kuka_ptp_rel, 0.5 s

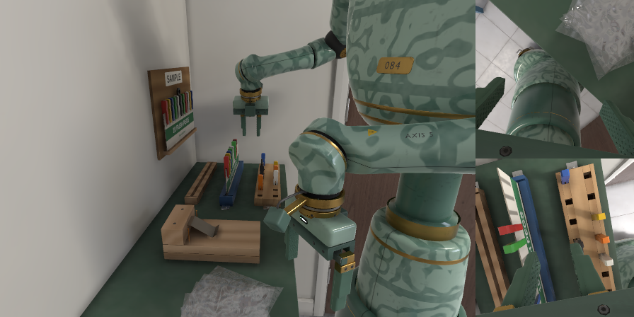R joints -39 33 23 109 59 -102 -35, 131 -525 1010, -12 -22 -97, -87 49 -1, 36. L joints 8 0 -46 77 35 -98 75, 284 26 915, 0 0 -100, 0 -100 0, 110. Torso joints 618. Base. Camera 535 325 1245, -36 -87 -33, -92 39 -2

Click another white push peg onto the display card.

R: PTP_REL {A1 -3.70, A2 -9.17, A3 -10.01, A4 3.21, A5 -15.53, A6 7.23, A7 3.49}
L: PTP_REL {A1 0.06, A2 -0.05, A3 -0.03, A4 -0.15, A5 -0.03, A6 0.07, A7 -0.01}
